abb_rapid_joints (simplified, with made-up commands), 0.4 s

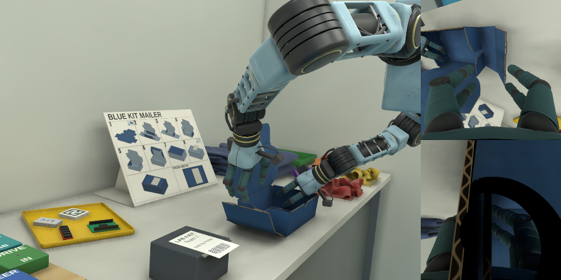R joints 21 32 -79 104 -22 -63 -8, 425 -59 35, 74 11 -66, -15 99 -1, 4, tips 19 -15 130, 19 4 130, -19 4 130, -19 -16 130. L joints 4 85 -36 127 79 -44 -51, 356 245 140, 19 -41 -89, -1 91 -42, 54, tips 19 35 131, 19 -35 131, -19 -35 131, -19 35 131. Torso joints 791. Base. Camera -199 1068 392, 63 -76 -15, -76 -64 6
T_ROB_R: MoveAbsJ [21.2,32.4,-79.0,104.1,-22.1,-62.7,-7.7], v10, fine, tool0;
T_ROB_R: g_MoveTo 3.6;
T_ROB_R: Set_thumb [18.6,-15.4,129.9];
T_ROB_R: Set_index [18.6,4.4,129.5];
T_ROB_R: Set_middle [-18.6,3.6,129.6];
T_ROB_R: Set_ring [-18.6,-16.2,129.9];
T_ROB_L: MoveAbsJ [3.5,85.1,-35.7,127.2,78.9,-43.7,-50.9], v10, fine, tool0;
T_ROB_L: g_MoveTo 54.1;
T_ROB_L: Set_thumb [18.7,35.3,131.3];
T_ROB_L: Set_index [18.6,-35.0,131.1];
T_ROB_L: Set_middle [-18.6,-35.2,130.8];
T_ROB_L: Set_ring [-18.6,34.7,131.4];
Set_torso [790.6];
Set_base [0.0,0.0,0.0];

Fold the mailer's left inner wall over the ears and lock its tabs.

T_ROB_R: MoveAbsJ [20.6,32.3,-79.3,102.8,-24.8,-61.5,-5.8], v20, fine, tool0;
T_ROB_R: g_MoveTo 0.0;
T_ROB_R: Set_thumb [18.7,-0.5,123.3];
T_ROB_R: Set_index [18.6,-15.7,117.1];
T_ROB_R: Set_middle [-18.6,-16.6,116.4];
T_ROB_R: Set_ring [-18.6,6.6,119.3];
T_ROB_L: MoveAbsJ [-3.0,79.2,-38.6,101.4,124.0,-33.9,-108.2], v300, fine, tool0;
T_ROB_L: g_MoveTo 54.4;
T_ROB_L: Set_thumb [18.7,35.8,131.1];
T_ROB_L: Set_index [18.6,-35.0,130.5];
